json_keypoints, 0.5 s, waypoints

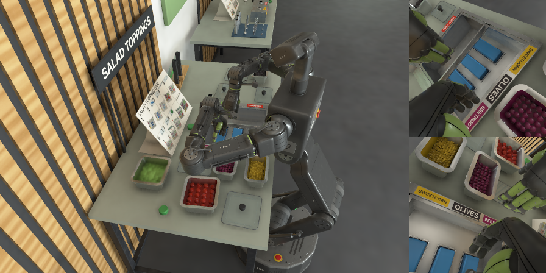R 332 -93 992, 1 -32 -95, 0 95 -32, 22, tips 15 28 125, 24 65 125, 6 66 126, -10 41 66, -21 39 60. L 335 103 992, 0 32 -95, 0 95 32, 80, tips 15 1 124, 21 -94 125, 4 -94 125, -13 -95 121, -27 -96 107. Base. Camera -157 1073 2019, 37 -63 -68, -88 -46 -5
{"right": {"points": [330.8, -55.1, 1106.2, 331.8, -113.2, 999.1, 331.8, -73.3, 985.7], "thumb": [14.7, 28.5, 124.7], "index": [24.2, 65.4, 125.3], "middle": [6.2, 65.6, 125.6], "ring": [-10.0, 40.6, 65.8], "little": [-21.0, 39.0, 59.6]}, "left": {"points": [334.7, 65.4, 1105.5, 334.6, 150.6, 1007.5, 334.6, 56.2, 975.9], "thumb": [14.9, 0.6, 124.1], "index": [20.9, -94.0, 125.1], "middle": [4.3, -94.1, 124.9], "ring": [-12.9, -94.8, 121.3], "little": [-27.3, -95.6, 106.7]}, "base": [0.0, 0.0, 0.000]}

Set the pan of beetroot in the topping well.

{"right": {"points": [332.2, -58.1, 1105.7, 333.1, -116.0, 998.5, 333.0, -75.7, 985.1], "middle": [6.2, 65.5, 125.6], "little": [-21.6, 39.1, 59.1]}, "left": {"points": [336.6, 62.8, 1105.1, 336.4, 148.1, 1007.3, 336.4, 54.2, 975.5], "thumb": [15.0, 0.5, 124.2], "index": [20.8, -93.8, 125.0], "middle": [4.3, -94.3, 124.9], "ring": [-12.9, -95.0, 121.3], "little": [-27.3, -95.8, 107.1]}, "base": [-15.3, 18.1, 0.074]}
